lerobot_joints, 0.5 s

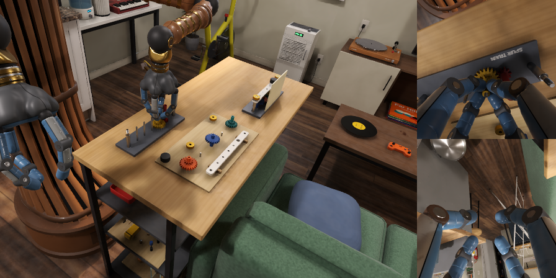R joints 80 75 -73 135 58 -99 34, 612 -436 248, 54 -19 -82, 84 23 49, 49, tips 0 -35 179, 34 0 179, 0 34 179, -34 0 179. L joints 39 83 -96 126 81 -87 18, 517 68 69, 0 -3 -100, -36 93 -3, 10, tips 0 14 180, 14 0 179, 0 -16 180, -16 0 179. Torso joints 330. Camera 1039 -658 703, -30 71 -64, 88 47 11
{"right_j1.pos": 79.9, "right_j2.pos": 75.5, "right_j3.pos": -73.2, "right_j4.pos": 135.4, "right_j5.pos": 57.5, "right_j6.pos": -98.9, "right_j7.pos": 33.8, "right_grip.pos": 25, "right_thumb_x.pos": 0.0, "right_thumb_y.pos": -34.6, "right_thumb_z.pos": 179.2, "right_index_x.pos": 33.7, "right_index_y.pos": -0.1, "right_index_z.pos": 179.0, "right_middle_x.pos": 0.0, "right_middle_y.pos": 34.2, "right_middle_z.pos": 179.0, "right_ring_x.pos": -34.2, "right_ring_y.pos": -0.1, "right_ring_z.pos": 179.0, "left_j1.pos": 39.0, "left_j2.pos": 82.9, "left_j3.pos": -96.3, "left_j4.pos": 125.6, "left_j5.pos": 80.5, "left_j6.pos": -87.3, "left_j7.pos": 18.0, "left_grip.pos": 5, "left_thumb_x.pos": 0.0, "left_thumb_y.pos": 13.7, "left_thumb_z.pos": 179.6, "left_index_x.pos": 14.4, "left_index_y.pos": 0.2, "left_index_z.pos": 179.5, "left_middle_x.pos": 0.2, "left_middle_y.pos": -16.3, "left_middle_z.pos": 180.2, "left_ring_x.pos": -16.0, "left_ring_y.pos": 0.3, "left_ring_z.pos": 179.0, "t1.pos": 329.5}

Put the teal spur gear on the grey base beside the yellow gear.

{"right_j1.pos": 79.9, "right_j2.pos": 75.6, "right_j3.pos": -73.1, "right_j4.pos": 135.4, "right_j5.pos": 57.6, "right_j6.pos": -99.0, "right_j7.pos": 33.9, "right_grip.pos": 25, "right_thumb_x.pos": 0.0, "right_thumb_y.pos": -34.5, "right_thumb_z.pos": 179.2, "right_index_x.pos": 34.3, "right_index_y.pos": -0.1, "right_index_z.pos": 179.4, "right_middle_x.pos": 0.0, "right_middle_y.pos": 34.3, "right_middle_z.pos": 179.4, "right_ring_x.pos": -34.3, "right_ring_y.pos": -0.1, "right_ring_z.pos": 179.4, "left_j1.pos": 42.2, "left_j2.pos": 86.4, "left_j3.pos": -92.0, "left_j4.pos": 131.2, "left_j5.pos": 76.9, "left_j6.pos": -87.7, "left_j7.pos": 22.4, "left_grip.pos": 17, "left_thumb_x.pos": 0.0, "left_thumb_y.pos": 25.9, "left_thumb_z.pos": 179.0, "left_index_x.pos": 25.7, "left_index_y.pos": 0.2, "left_index_z.pos": 178.7, "left_middle_x.pos": 0.2, "left_middle_y.pos": -25.9, "left_middle_z.pos": 179.4, "left_ring_x.pos": -25.9, "left_ring_y.pos": 0.3, "left_ring_z.pos": 178.7, "t1.pos": 329.0}
